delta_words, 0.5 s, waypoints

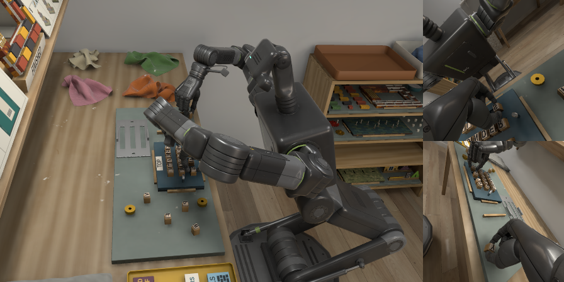R -16 855 1354, 0 100 0, -58 0 -81, 7, tips 15 30 125, 16 60 127, 6 43 74, -10 40 66, -21 39 59. L 14 839 1014, 0 100 0, -99 0 -17, 11, tips 15 -27 124, 15 -62 126, 6 -45 62, -10 -43 56, -22 -42 51. Base. Camera 894, 5 58 81, 100 -8 0

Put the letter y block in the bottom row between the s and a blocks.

R right 1 up 18 near 1 close 7t501515495i502486494m500500495r500500495l501500496 L right 3 up 39 near 48 ccw 4 open 7t500504500i499491499m500501508r500502507l501503508 B500500500
